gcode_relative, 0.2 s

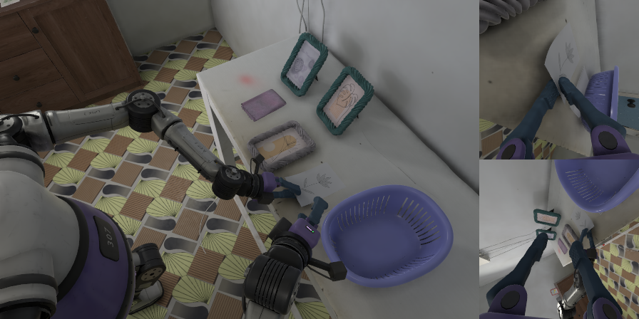R 603 -219 243, 68 54 -50, -60 2 -80, 40. L 665 -53 20, 81 -24 -53, 51 -15 85, 1. Camera 414 -456 865, 15 56 -81, 91 -41 -11

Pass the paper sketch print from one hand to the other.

T2 G91 G1 X1.6 Y-0.8 Z6.3 A0.6 B2.0 C0.0 S18.3
